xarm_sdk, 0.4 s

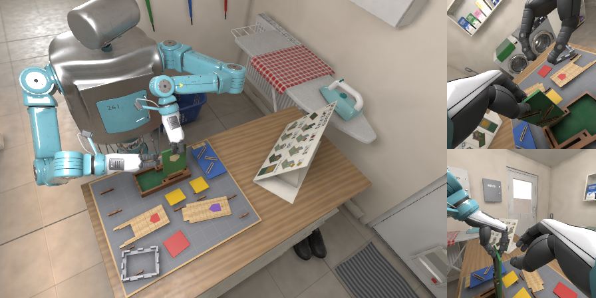R 479 -13 1134, -27 74 -62, 74 57 36, 24, tips 15 27 124, 21 67 125, 5 66 125. L 452 81 1088, 2 -1 -100, -100 -3 -2, 0, tips 15 -38 124, 21 -52 126, 5 -54 125. Base. Camera 954 -114 1814, -47 39 -79, 51 85 12
right.set_servo_cartesian([479.1, -12.7, 1133.6, 150.2, -44.2, 149.5])
right.set_gripper_position(214)
right.move_thumb(15.2, 27.2, 124.3)
right.move_index(21.2, 66.8, 125.2)
right.move_middle(4.6, 65.9, 125.4)
left.set_servo_cartesian([451.7, 80.8, 1088.2, -178.9, -0.5, -88.5])
left.set_gripper_position(2)
left.move_thumb(15.1, -38.0, 123.6)
left.move_index(21.0, -52.3, 125.9)
left.move_middle(4.7, -54.1, 124.5)
base.move(0.0, 0.0, 0.0)

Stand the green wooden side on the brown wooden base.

right.set_servo_cartesian([479.0, -12.6, 1133.6, 150.2, -44.2, 149.5])
right.set_gripper_position(213)
right.move_thumb(15.1, 27.1, 124.3)
right.move_middle(4.6, 66.0, 125.4)
left.set_servo_cartesian([450.7, 81.5, 1088.4, -176.1, -1.0, -86.8])
left.set_gripper_position(0)
left.move_thumb(19.7, -64.0, 111.6)
left.move_index(19.2, -32.5, 116.5)
left.move_middle(4.6, -46.3, 120.4)
base.move(0.0, -0.2, 0.0)
